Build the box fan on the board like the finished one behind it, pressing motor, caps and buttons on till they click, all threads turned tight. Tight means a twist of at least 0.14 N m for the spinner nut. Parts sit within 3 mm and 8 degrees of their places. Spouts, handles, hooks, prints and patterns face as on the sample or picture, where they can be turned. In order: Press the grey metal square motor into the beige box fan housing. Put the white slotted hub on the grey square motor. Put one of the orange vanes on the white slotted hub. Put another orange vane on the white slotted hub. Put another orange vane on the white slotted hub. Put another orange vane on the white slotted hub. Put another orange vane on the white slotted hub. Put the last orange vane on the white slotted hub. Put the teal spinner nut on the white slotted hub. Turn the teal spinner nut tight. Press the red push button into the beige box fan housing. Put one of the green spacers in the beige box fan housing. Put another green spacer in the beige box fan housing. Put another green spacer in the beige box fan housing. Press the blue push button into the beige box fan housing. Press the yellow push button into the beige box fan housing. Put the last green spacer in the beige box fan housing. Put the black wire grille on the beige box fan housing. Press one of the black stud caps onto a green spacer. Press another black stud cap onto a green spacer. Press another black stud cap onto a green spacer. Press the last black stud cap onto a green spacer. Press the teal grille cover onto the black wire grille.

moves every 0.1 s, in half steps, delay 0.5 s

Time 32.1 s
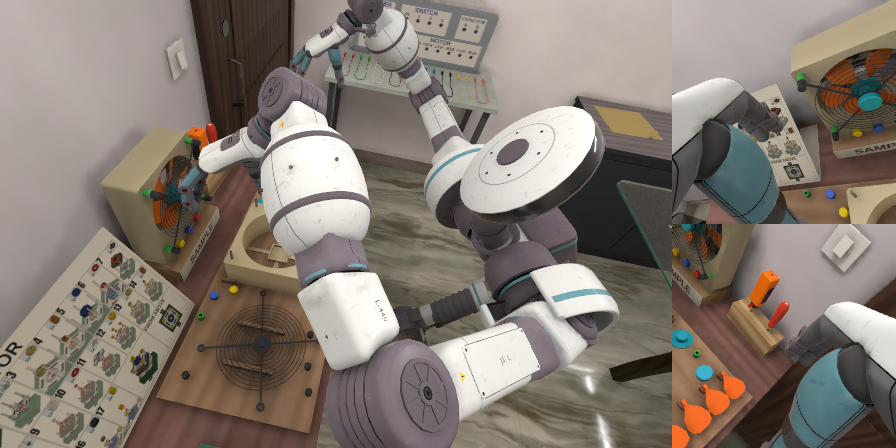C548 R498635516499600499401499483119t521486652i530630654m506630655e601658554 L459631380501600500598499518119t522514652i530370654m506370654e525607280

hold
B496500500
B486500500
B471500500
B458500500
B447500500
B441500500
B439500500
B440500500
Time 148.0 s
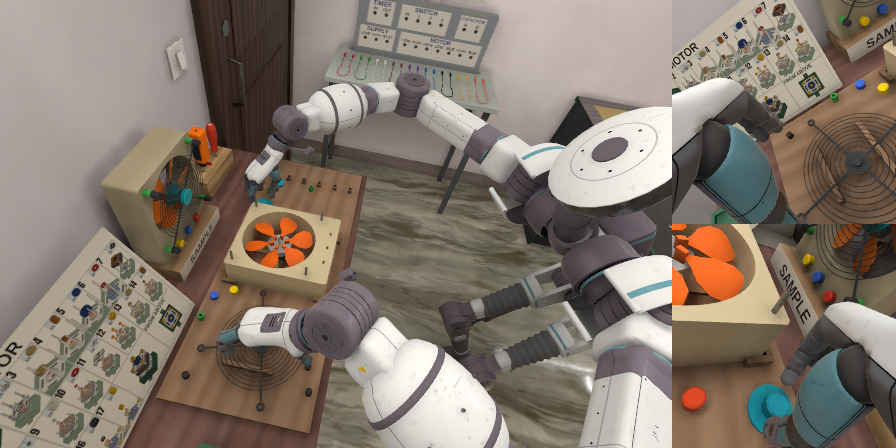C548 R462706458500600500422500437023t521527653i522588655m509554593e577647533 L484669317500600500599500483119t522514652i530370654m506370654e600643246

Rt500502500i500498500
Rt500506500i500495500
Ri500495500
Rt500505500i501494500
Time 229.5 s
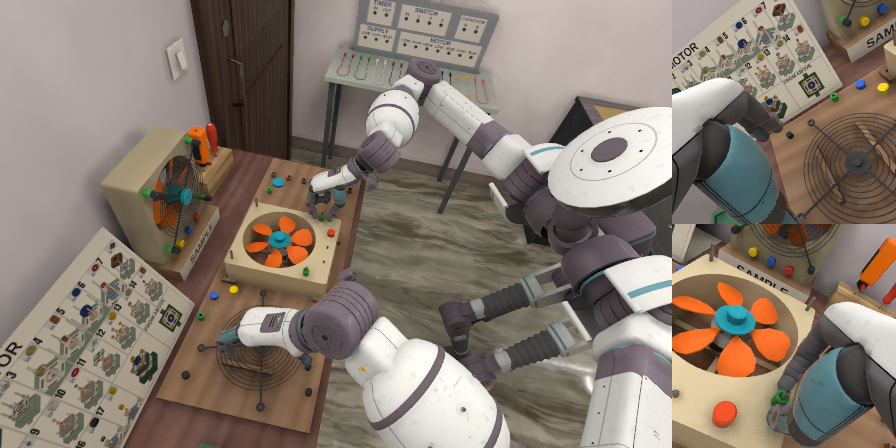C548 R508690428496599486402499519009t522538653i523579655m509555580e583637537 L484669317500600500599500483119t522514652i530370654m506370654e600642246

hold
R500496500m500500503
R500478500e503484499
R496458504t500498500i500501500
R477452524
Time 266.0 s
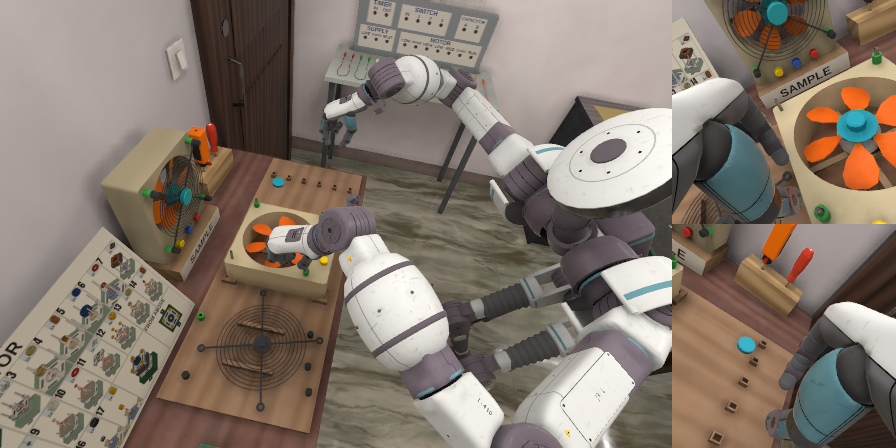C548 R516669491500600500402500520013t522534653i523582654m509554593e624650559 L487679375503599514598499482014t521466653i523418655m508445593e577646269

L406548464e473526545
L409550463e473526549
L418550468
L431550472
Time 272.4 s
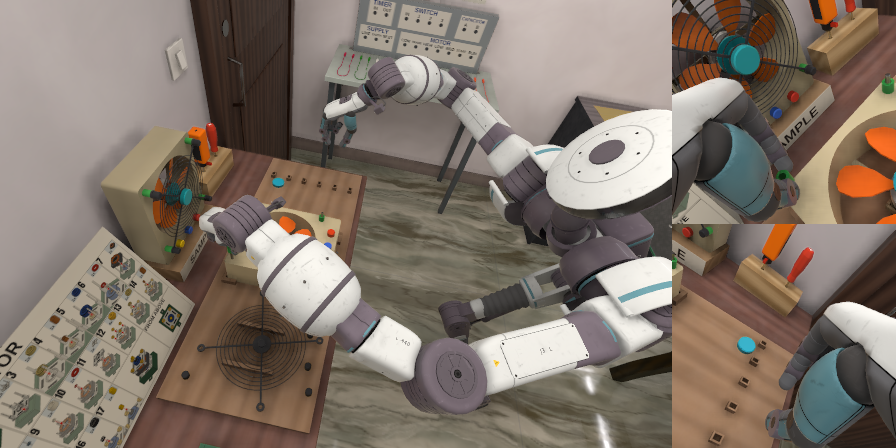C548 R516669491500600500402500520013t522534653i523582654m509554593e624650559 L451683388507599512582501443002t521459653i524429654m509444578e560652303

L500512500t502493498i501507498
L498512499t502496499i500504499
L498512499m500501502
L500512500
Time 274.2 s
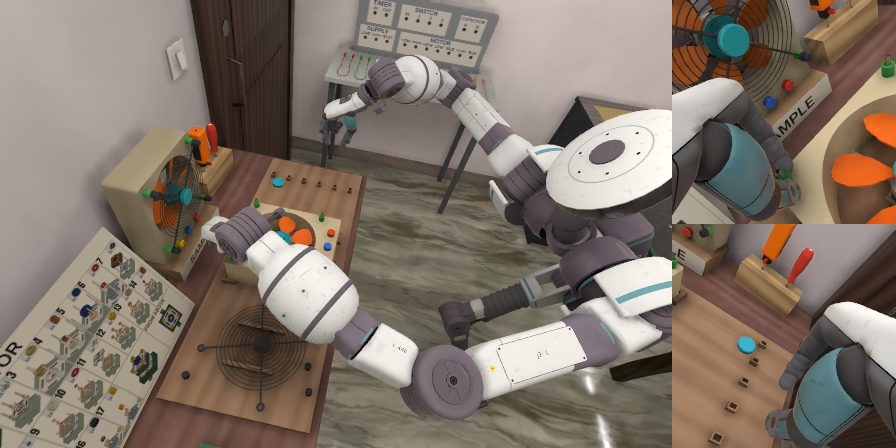C548 R516669491500600500402500520013t522534653i523582654m509554593e624650559 L451690388507599512582502443002t522459653i525429655m509445581e560657302

Lt500508500i499492500m500500503
Lt500509500i499493500m500503505
Lt499507500m500501509
Lt499505500m499499506
Lm499499505
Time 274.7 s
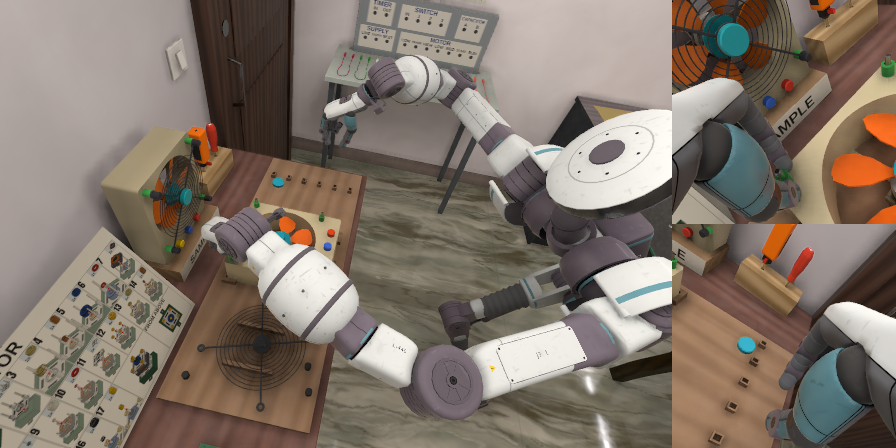C548 R516669491500600500402500520013t522534653i523582654m509554593e624650559 L451690388507599512582501443004t522461653i524427655m509445580e560657302

hold
Lt500500501m500500503
hold
Lt500499501
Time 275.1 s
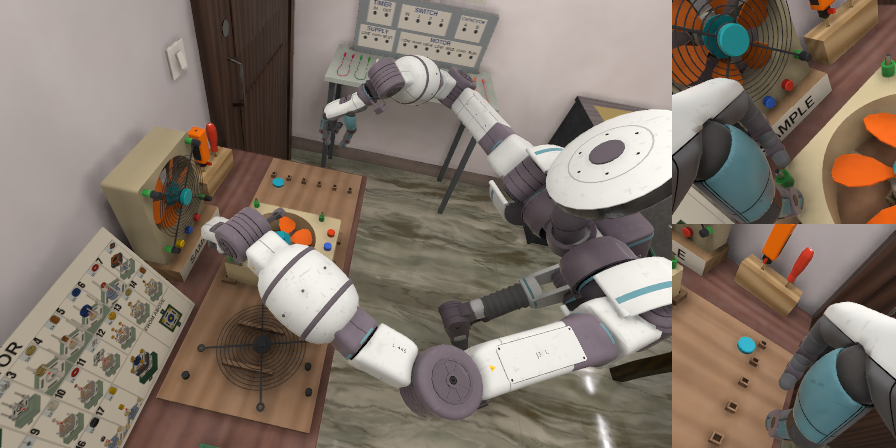C548 R516669491500600500402500520013t522534653i523582654m509554593e624650559 L451690388507599512582501443015t522469653i523419655m509447586e560657302

Lt500499500m500500501
L500496500t500498500
L500482500e496482503
L500464500t500498500
L500448500t500498500
L500448500t500497500
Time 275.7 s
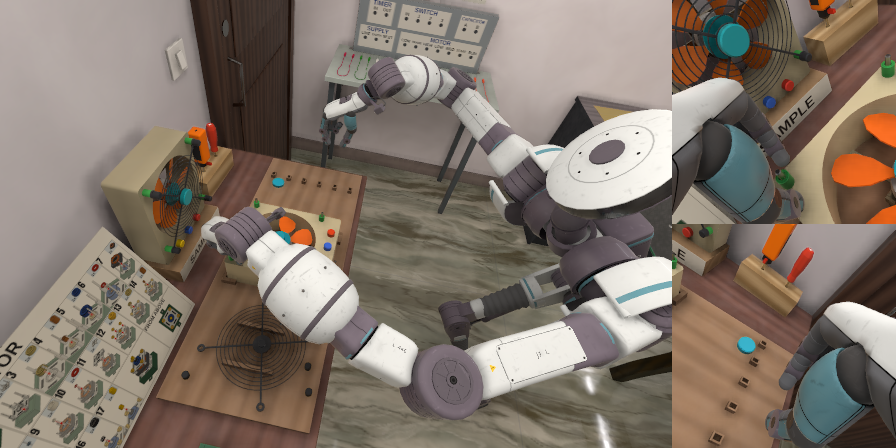C548 R516669491500600500402500520013t522534653i523582654m509554593e624650559 L451690388507599512582501443017t521470654i523419655m508446592e560657302

L500458500
L500474500
L500490500
hold
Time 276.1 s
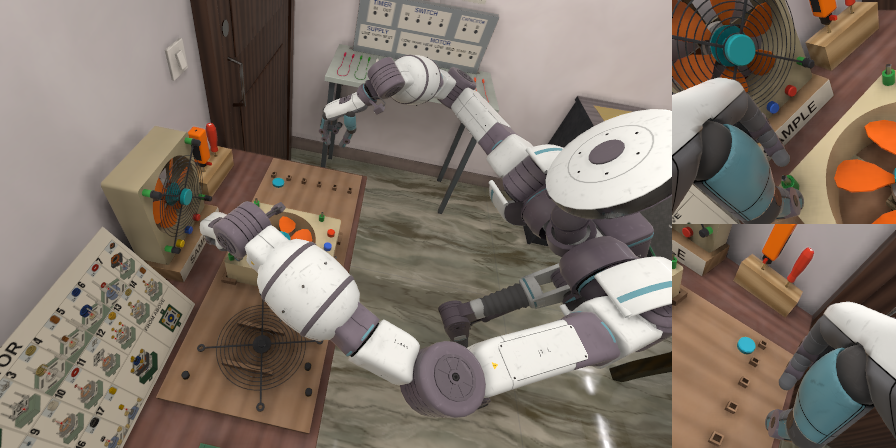C548 R516669491500600500402500520013t522534653i523582654m509554593e624650559 L451685388507599512582502443015t522468654i523419655m508446593e560654302

hold
L500500500t500501500i500498500
Lt499510502i498487502
Lt499527502i498470502
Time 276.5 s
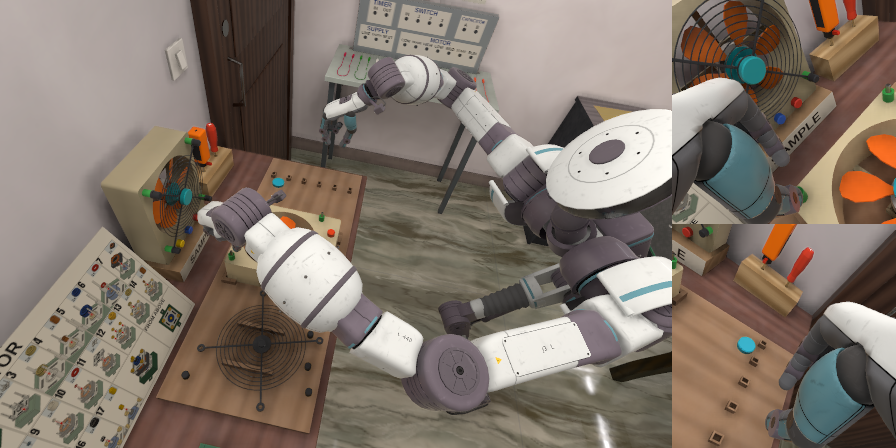C548 R516669491500600500402500520013t522534653i523582654m509554593e624650559 L451677388507599512582502443013t522465654i523419655m508446593e560650303

Lt500540500i499461499
Lt501538496i500466495
hold
Lt500510497
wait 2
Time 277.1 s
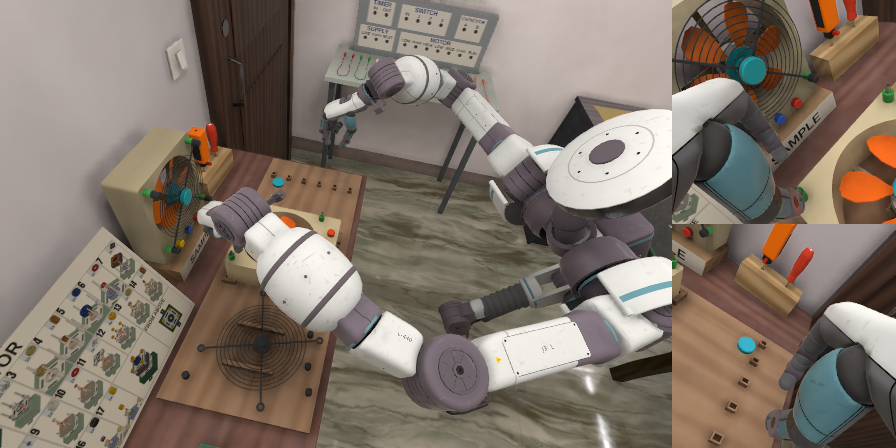C548 R516669491500600500402500520013t522534653i523582654m509554593e624650559 L451677388507599512582502443030t521476655i522404657m508446593e560650303

hold
L501500498t500498501i500501500
L504504491t500490501i500504500
L509510482498504499500t500487502i500506500
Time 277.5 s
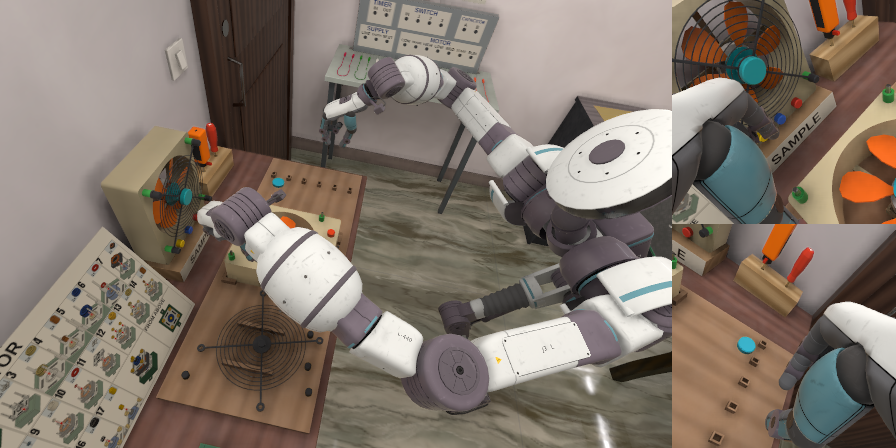C548 R516669491500600500402500520013t522534653i523582654m509554593e624650559 L451677388507599512582502443081t522513652i522376654m508446593e560650303

L513514469497506501500t500486501i499506499
L520518461497508501500t500489500i500503498e514508458
L525522450497512501500t500490500e519510449
L528524445496514503500t500490499i500503498
L529528443496514503500t500491495i499506499
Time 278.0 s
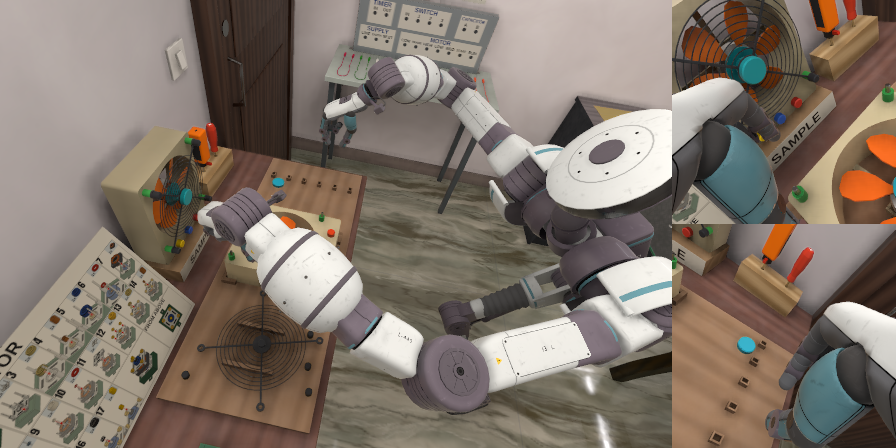C548 R516669491500600500402500520013t522534653i523582654m509554593e624650559 L451677387507599512582502443077t521511653i522381656m508446593e560650302

L529530443497516501500t501490488i499509496
L529530443497516501500t502490484i501510491
L528528445496516503500i503510486
L529528445496516503500t501494491i503509485e528520453
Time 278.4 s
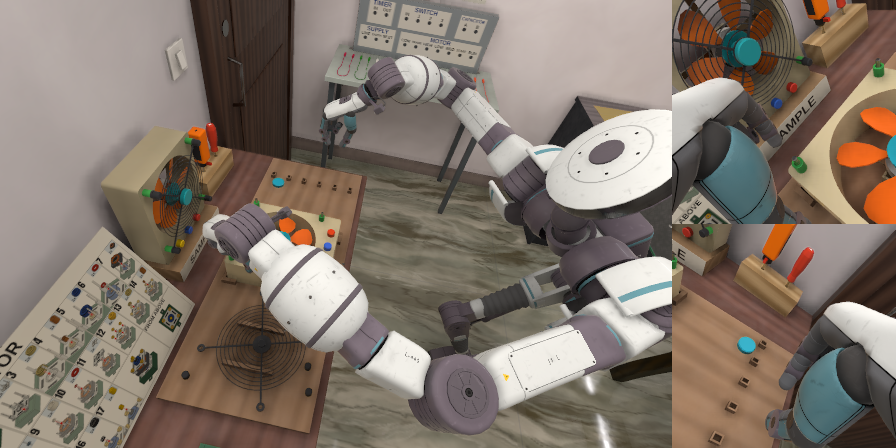C548 R516669491500600500402500520013t522534653i523582654m509554593e624650559 L455681379507599510578501438057t521494653i522388655m508446593e563652294

L530528444496516503500t501492495i503509490e528512453
L529532443496516503500t501492497i502509495e529518456
L528532445497516501500t500495499i500503499
L527532446497514501500t500495500i500503500
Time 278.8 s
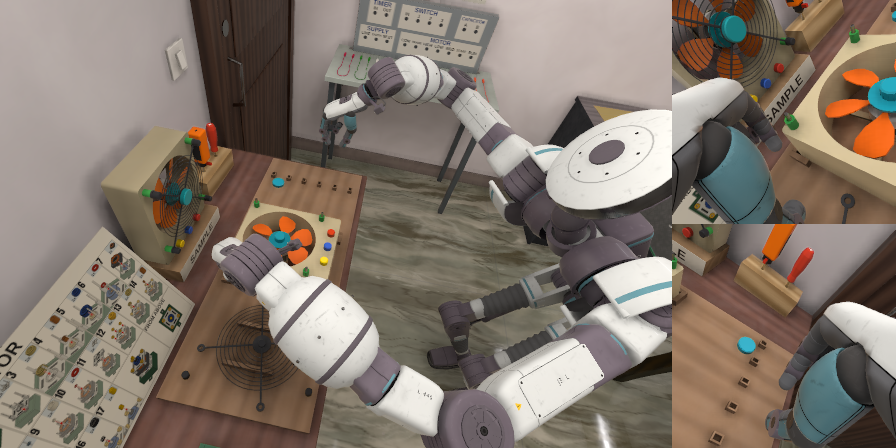C548 R516669491500600500402500520013t522534653i523582654m509554593e624650559 L462688366505600507571501429038t523481642i521399650m508446593e568658283

L527534446496514503500t500506502i500501500
L525534450496512503500t500502499i501506499m500500498
L521534457497510501500t500500499i500502500m500499500
L515532470498508499500t500495499i500501500m500500501
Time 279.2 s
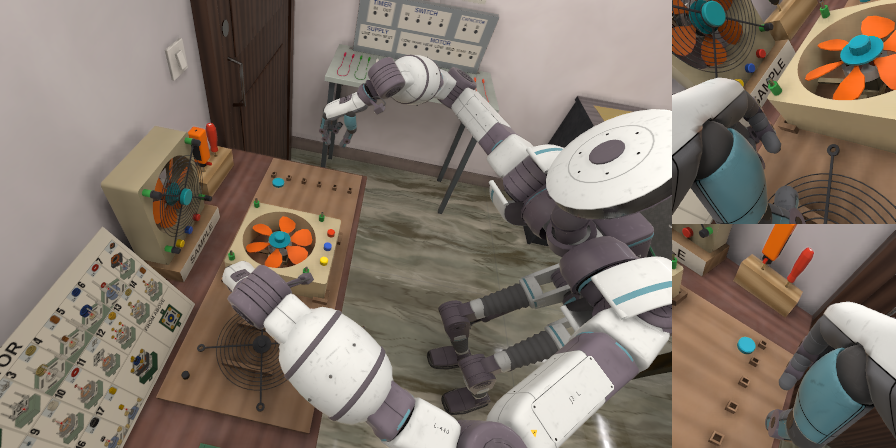C548 R516669491500600500402500520013t522534653i523582654m509554593e624650559 L468694354502600503562501422023t524472633i525411635m508446593e575662272

L509528482498506499500t500499500m500500501e510508489
L504524491t500498499i500503499m500500499e505504494
L501518498t499500500i500500501m500499500e504506497
L500510500t500499500i500501500m500500501e503504499
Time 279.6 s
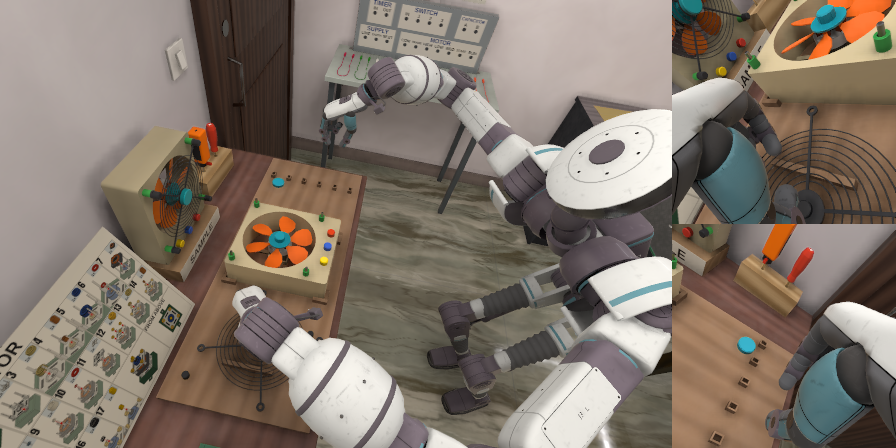C548 R516669491500600500402500520013t522534653i523582654m509554593e624650559 L474701343500600501554501416022t524473634i525415635m508446592e581668264

Lt500499501i500499501m500500501
hold
Lt500499500i500499500
L499502502
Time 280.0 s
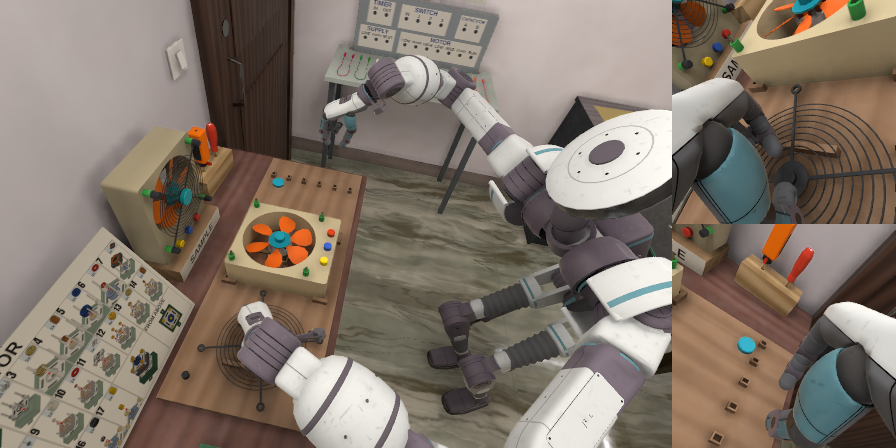C548 R516669491500600500402500520013t522534653i523582654m509554593e624650559 L476707338500600500550500413018t524469633i526417635m508446593e584670261

L500510500
L501518498
L501514498
hold
hold
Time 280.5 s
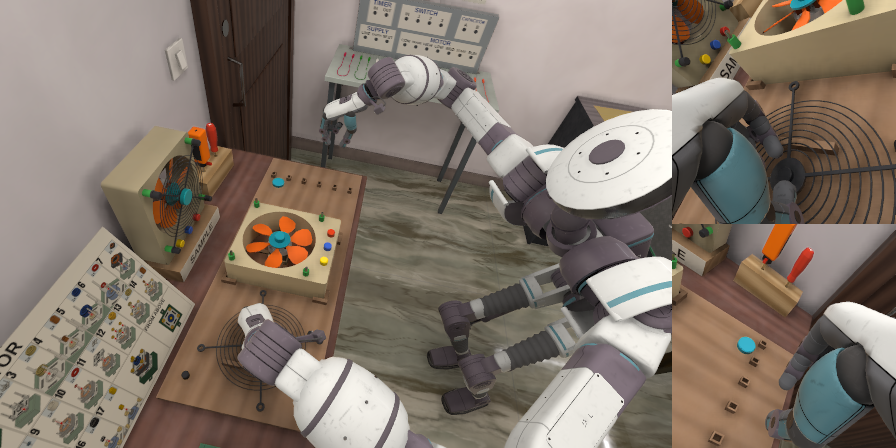C548 R516669491500600500402500520013t522534653i523582654m509554593e624650559 L476709338500600500550500413016t524468633i526417636m508446593e584671261

Lt500497500i500503500
Lt500495500i500505500
hold
Li501505500
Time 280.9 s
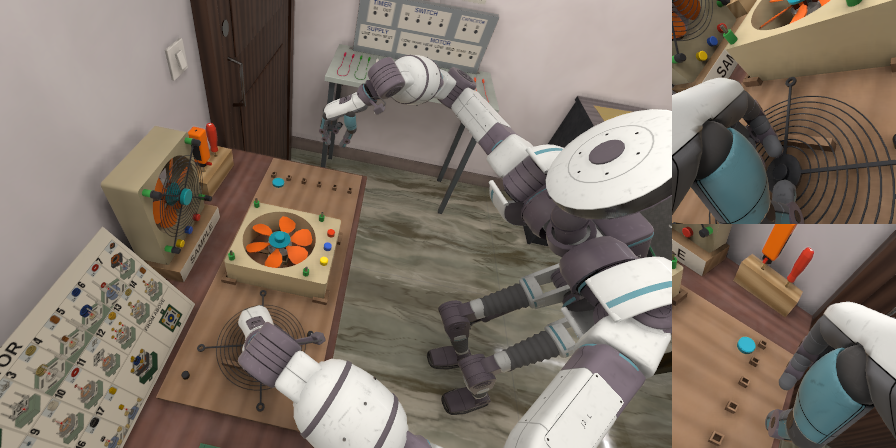C548 R516669491500600500402500520013t522534653i523582654m509554593e624650559 L476711338500600500550500413016t524467633i526416635m508446593e584672261

Li501505500
Lt500499500i501505500
Lt500498500i500505500
Lt500497500i500505500
Lt500496500i500499500
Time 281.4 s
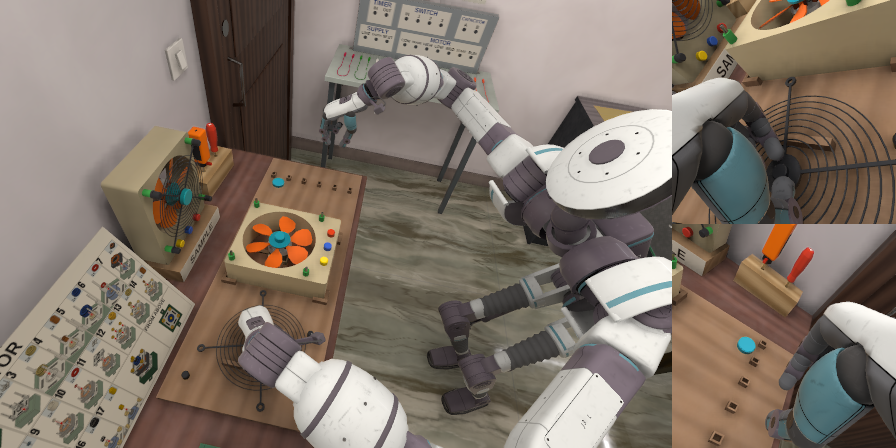C548 R516669491500600500402500520013t522534653i523582654m509554593e624650559 L476711338500600500550500413010t524463633i526421635m508446593e584672261

Lt500496500i500498500
Lt500499499i500503499m500500499
Lt501496497i501508497m500500496
Lt501492495i502512495
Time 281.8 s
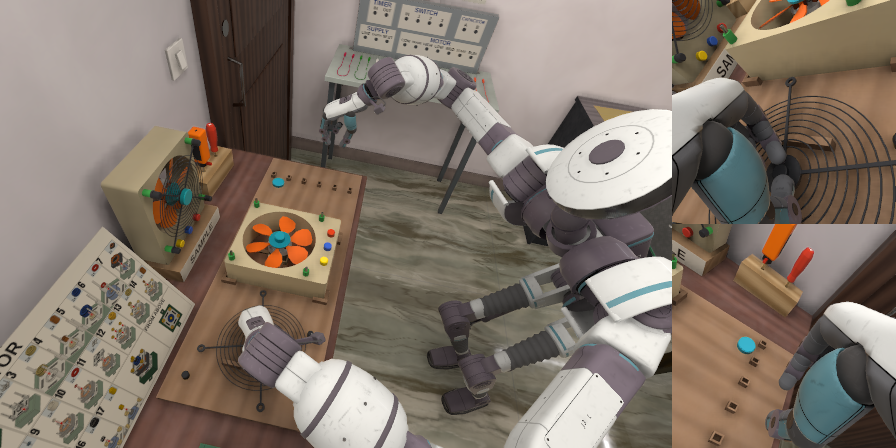C548 R516669491500600500402500520013t522534653i523582654m509554593e624650559 L476711338500600500550500413005t524461633i527427635m508446593e584672261

Lt501490495m500500496
Lt501489495i502511495m500500496
Lm500500496
Lm500500496
Lt501488495m500500496
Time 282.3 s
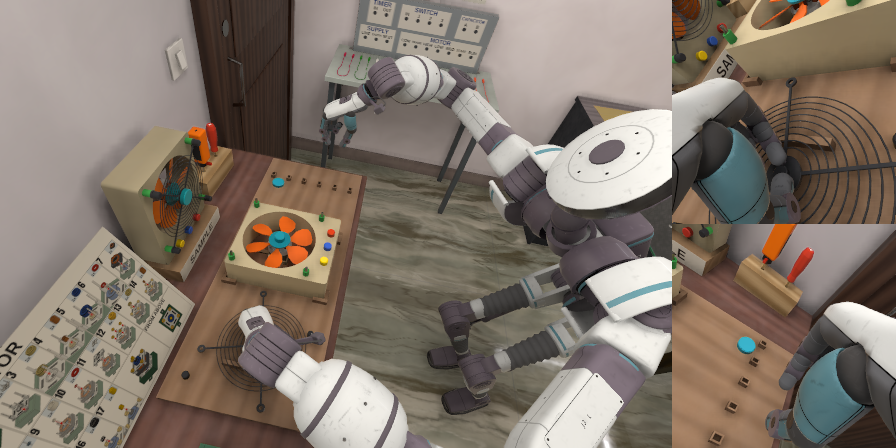C548 R516669491500600500402500520013t522534653i523582654m509554593e624650559 L476711338500600500550500413003t524460633i527428635m509445591e584672261

hold
Lm500500496
hold
L500496500
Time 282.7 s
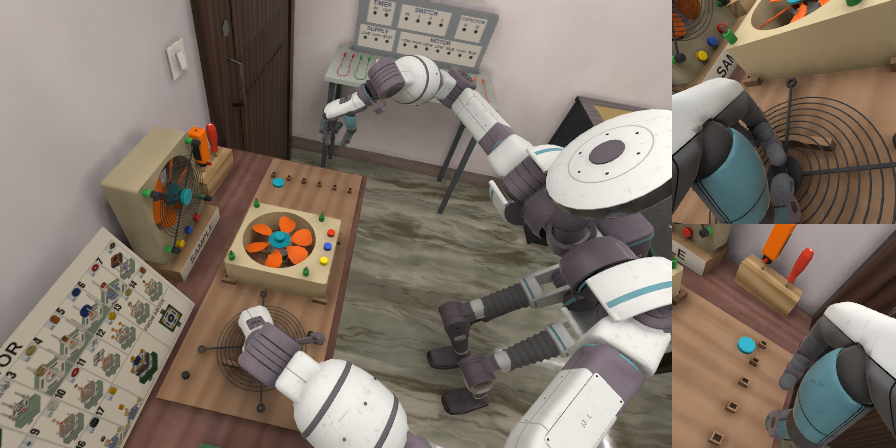C548 R516669491500600500402500520013t522534653i523582654m509554593e624650559 L476711338500600500550500413003t524460633i527428636m509445586e584672261

L500486500m500499498
L499468502
L501450503502496501500
L502430510501492503500e497464496
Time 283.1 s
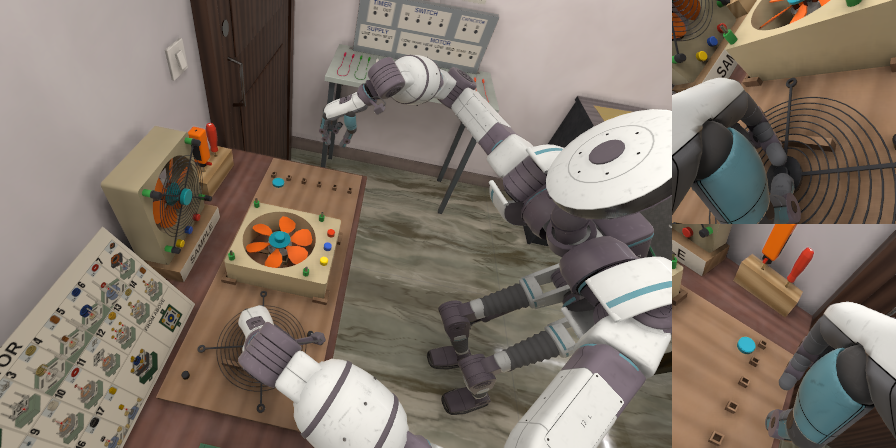C548 R516669491500600500402500520013t522534653i523582654m509554593e624650559 L476711338500600500550500413003t524460634i527428636m509445581e584672261

L501414521499490502500e492452503
L502406537500486500500e486448511
L503412553500484500500e482454518
L503422566500484500500e475454528
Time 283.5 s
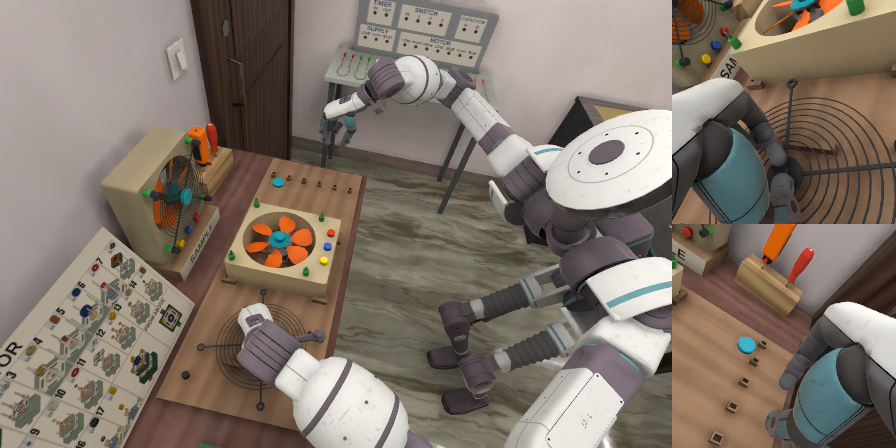C548 R516669490500600500402500520013t522534653i523582654m509554593e624650559 L476707338500600500550500413003t524460634i527428636m509444579e584671262

L505432576500484500500e476456530
L505442588500484500500e472458538
L505456594500482500500e469464545
L505466598500482500500e469468549
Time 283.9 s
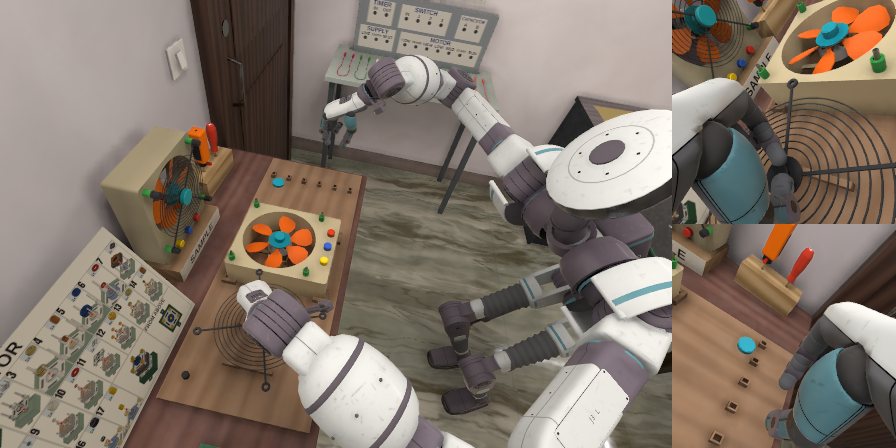C548 R516669490500600500402500520013t522534653i523582654m509554593e624650559 L476689344500600500558500418003t524460634i527428636m509444579e582662262

L505476601499484502500e470468552
L505486601499484502500e471474553
L505496603501482503500e468480560
L505508603502484501500e469484563
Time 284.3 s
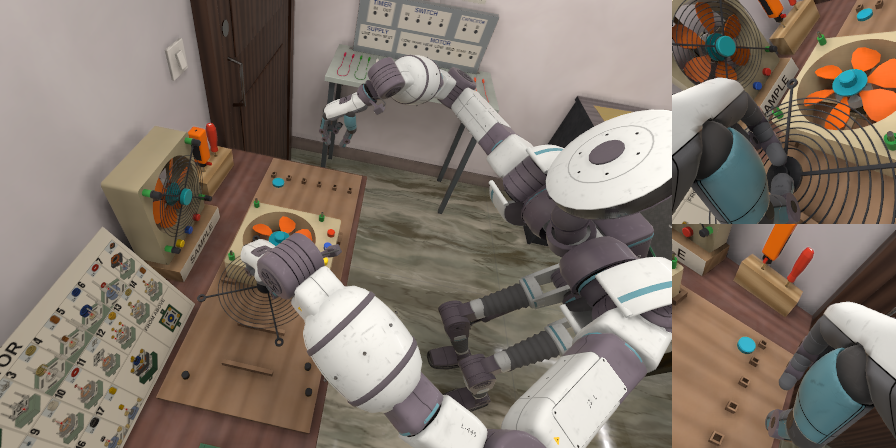C548 R516669490500600500402500520013t522534653i523582654m509554593e624650559 L477675361500600500567500426003t524460634i527428636m509444579e577653269

L505518601500486500500
L505530589500486500500
L505544572501488503500
L502548546501492503500
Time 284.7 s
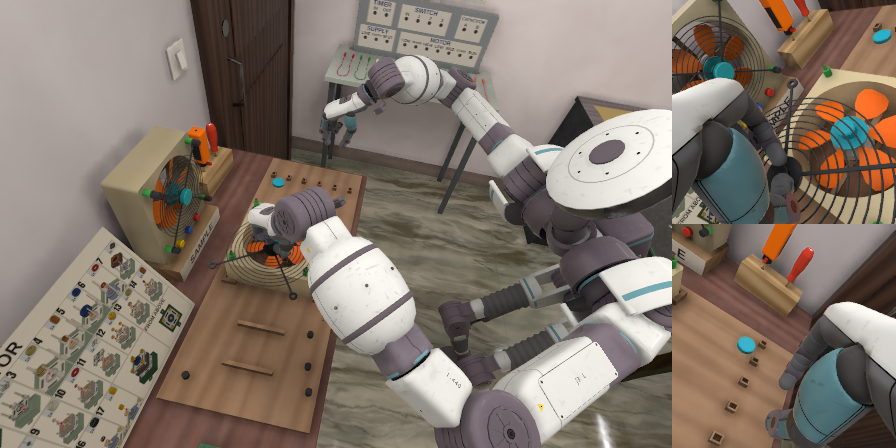C548 R516669491500600500402500520013t522534653i523582654m509554593e624650559 L478671382500600499576499435003t524460634i527428636m509444579e570646280

L501540521500494500500
L500526504
Le502500496
hold
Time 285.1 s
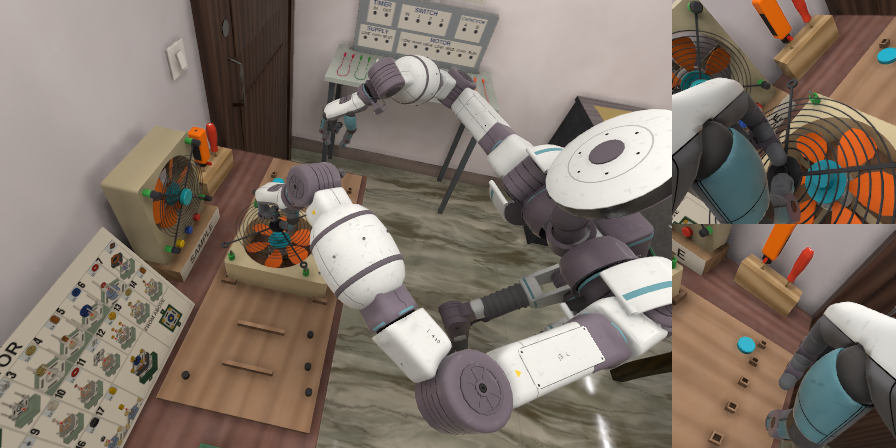C548 R516669491500600500402500520013t522534653i523582654m509554593e624650559 L479676403501600499583499444003t524460634i527428636m509444579e564644294

L502498501
hold
L500500500
L500498500502500501500
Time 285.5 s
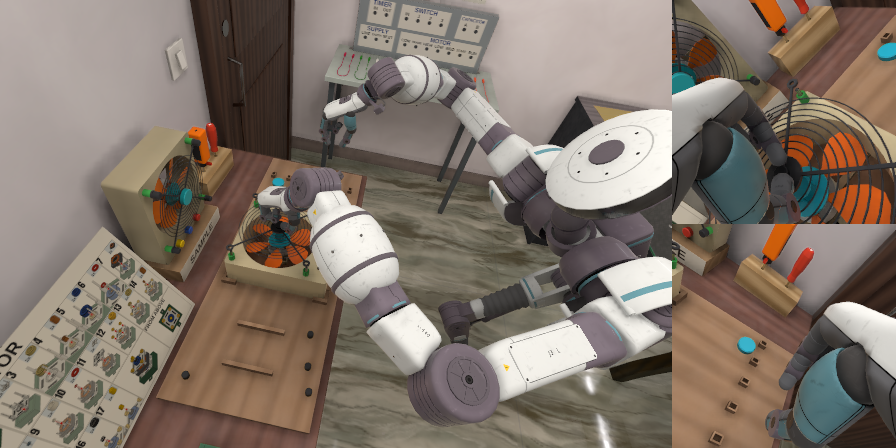C548 R516669490500600500402500520013t522534653i523582654m509554593e624650559 L479684407500600499585499447003t524460634i527428636m509444579e562648298

L503502499
L504508497502500501500
L501510498
L498510499
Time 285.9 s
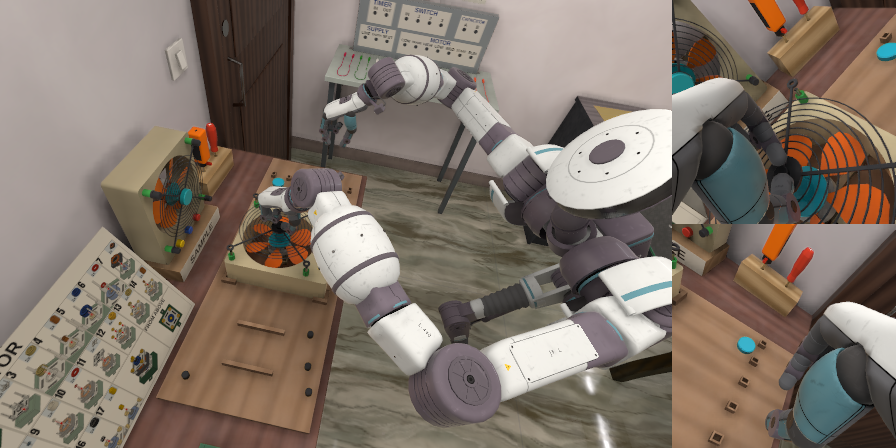C548 R516669491500600500402500520013t522534653i523582654m509554593e624650559 L479684407500600499585499447003t524460634i527428636m509444579e562647297

L500510500
L500510500
L500510500
L500510500
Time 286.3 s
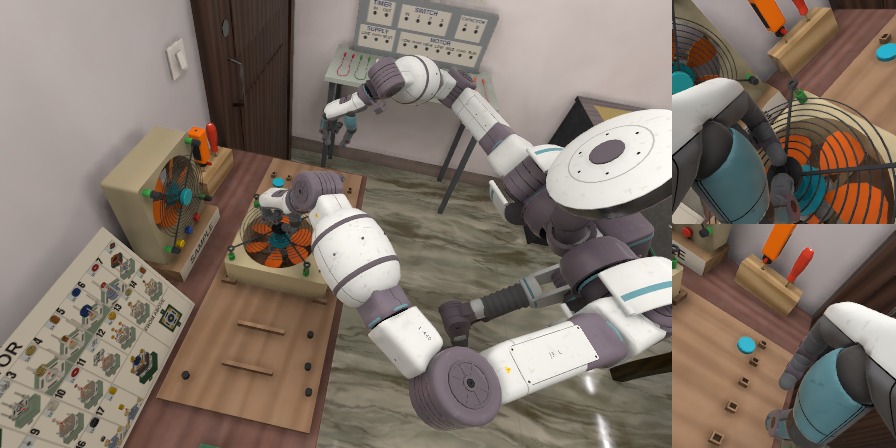C548 R516669491500600500402500520013t522534653i523582654m509554593e624650559 L479685407499600500585501447003t524460634i527428636m509444579e562648296

L500512500
L500512500
L500510500
hold
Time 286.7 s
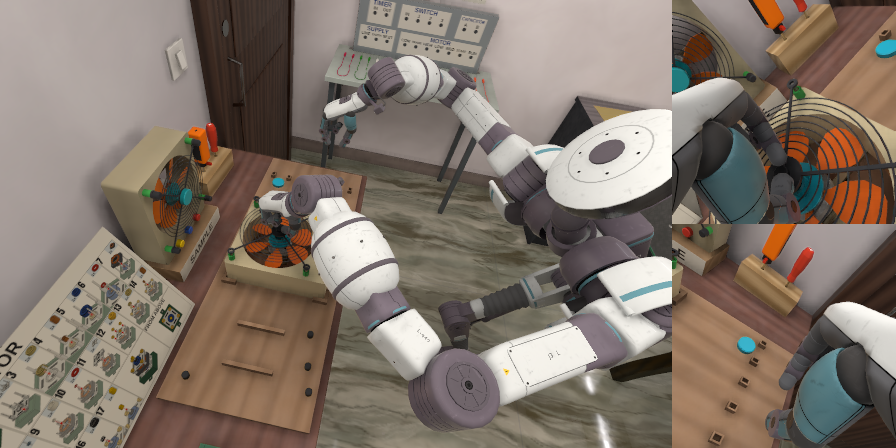C548 R516669491500600500402500520013t522534653i523582654m509554593e624650559 L479687407499600500585501447003t524460634i527428636m509444579e562650296

hold
hold
Lt501493497i502507496
Lt500499500i500501500
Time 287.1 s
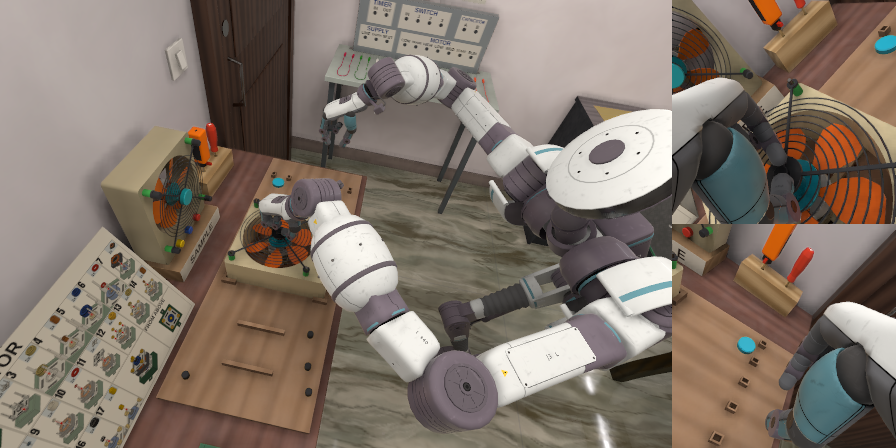C548 R516669491500600500402500520013t522534653i523582654m509554593e624650559 L479690407500600500585501447003t524460634i527428636m509444579e562651296

Lt500501500i500499500
hold
Lt500502500i500498500
Lt500502500
Lt500505500i499495500
Lt500507499i498489499m500501506
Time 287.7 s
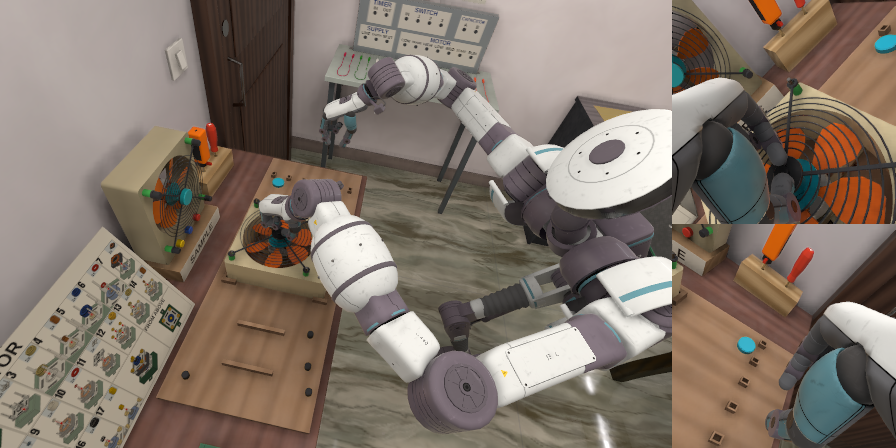C548 R516669491500600500402500520013t522534653i523582654m509554593e624650559 L479690407499600500585501447003t524460634i527428636m509444579e562652296

Lt500504500m500502509
Lt500501500i499496500m500501510
Lt500499500i500501500m500500507
Lt500499500m500500505
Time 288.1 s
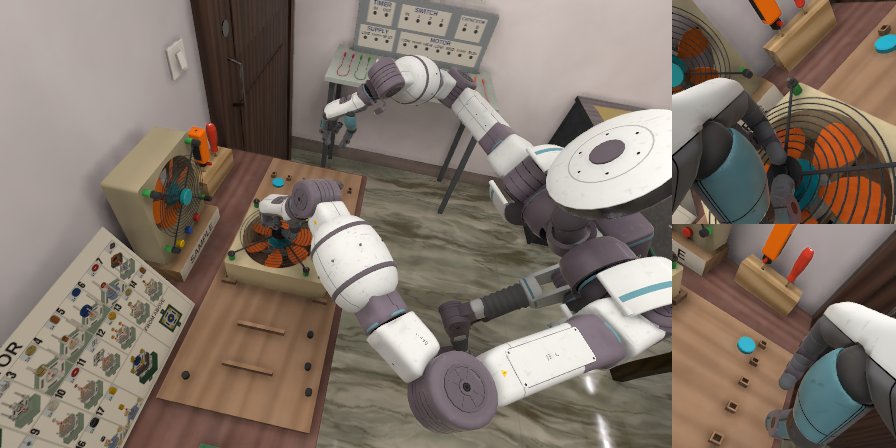C548 R516669491500600500402500520013t522534653i523582654m509554593e624650559 L479690407500600500585501447006t524461634i527426636m509444579e562652296

Lm500500503
Lm500500502
hold
L500496500
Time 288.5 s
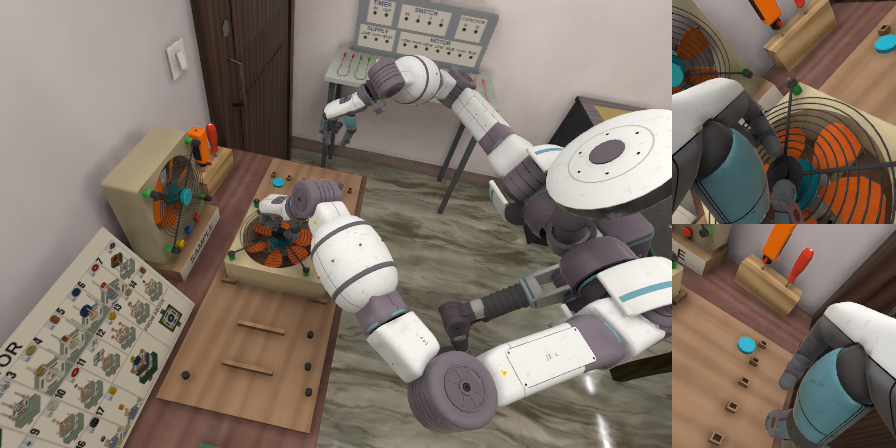C548 R516669491500600500402500520013t522534653i523582654m509554593e624650559 L479690407500600500585501447015t524467633i525416635m509446587e562652296

L500484500
L500468500
L502452501e502470501
L503448499e501466503
L501456498
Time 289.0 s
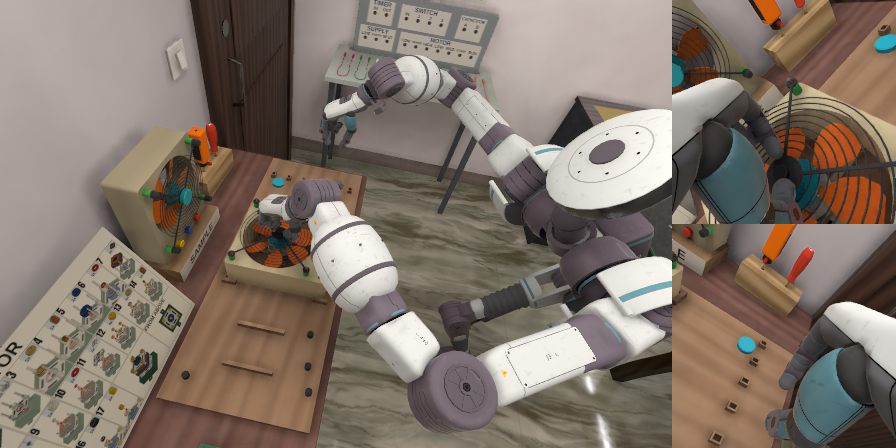C548 R516669491500600500402500520013t522534653i523582654m509554593e624650559 L479690407500600500585501447013t524465633i526418635m509446592e562652296

L500474500
hold
hold
L500500500
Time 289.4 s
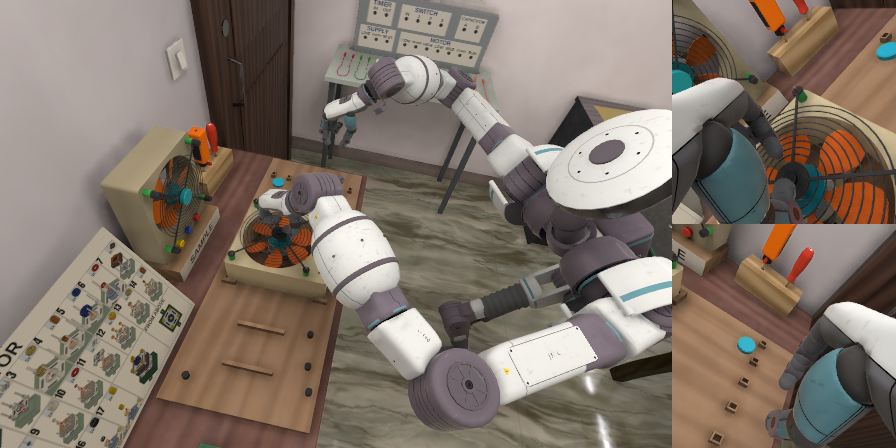C548 R516669491500600500402500520013t522534653i523582654m509554593e624650559 L479684407499600501585501447013t524465633i526418635m509446592e562648296

hold
Li500499501
Lt501505506i498492510
Lt500521518i496475518
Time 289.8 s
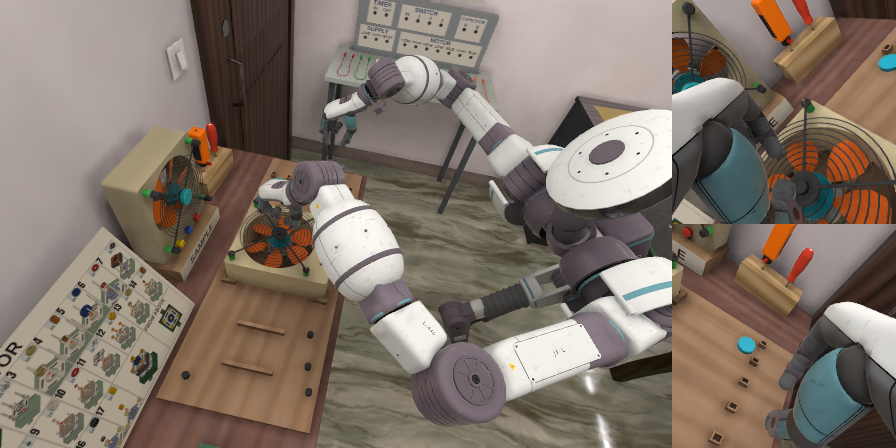C548 R516669491500600500402500520013t522534653i523582654m509554593e624650559 L479677407499600501585501447013t524465633i526418635m509446592e562645297

Lt501538519i496465516
Lt500537512i498465506
Lt497527501i500481500
Lt497513498i501490498
hold
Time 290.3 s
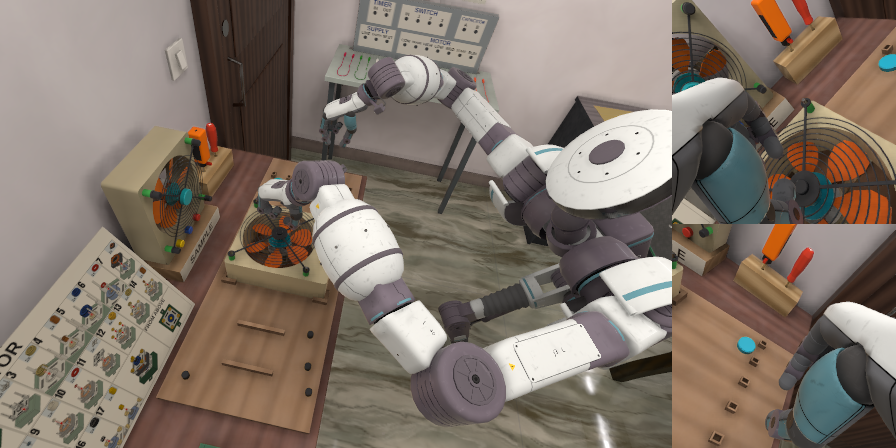C548 R516669491500600500402500520013t522534653i523582654m509554593e624650559 L479677407500600500585501447015t524466635i525416639m509446592e562645297

hold
hold
Li500502501
L501492494t500497501i500511502
